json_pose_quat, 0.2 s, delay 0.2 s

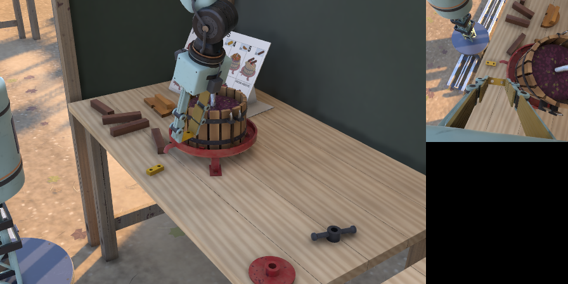R 518 -455 925, -7 32 -95, 97 23 0, 51. Camera -70 -1513 1531, 47 74 -47, 84 -54 0
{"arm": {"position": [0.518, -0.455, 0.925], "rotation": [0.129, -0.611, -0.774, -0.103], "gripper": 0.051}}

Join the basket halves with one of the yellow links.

{"arm": {"position": [0.583, -0.464, 0.996], "rotation": [0.130, -0.652, -0.738, -0.113], "gripper": 0.041}}
